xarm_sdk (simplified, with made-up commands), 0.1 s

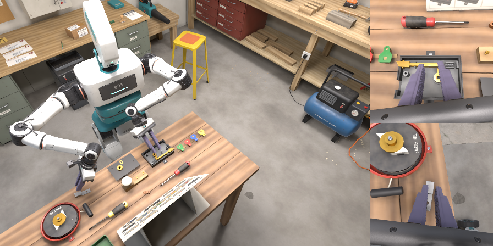R 416 -395 956, -8 -51 -86, -99 15 1, 14. L 436 34 947, 59 14 -80, 26 -97 2, 27. Base. Camera 1171 -279 2103, -53 36 -77, 56 83 0
right.set_servo_cartesian([416.3, -395.2, 956.2, 179.6, -30.9, -98.1])
right.set_gripper_position(95)
left.set_servo_cartesian([435.7, 33.5, 946.6, 178.9, -37.3, 15.6])
left.set_gripper_position(183)
base.move(0.0, 0.0, 0.0)

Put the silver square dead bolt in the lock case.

right.set_servo_cartesian([417.3, -395.3, 938.2, 179.8, -30.9, -98.2])
right.set_gripper_position(321)
left.set_servo_cartesian([444.8, 75.5, 969.7, 179.2, -36.3, 1.4])
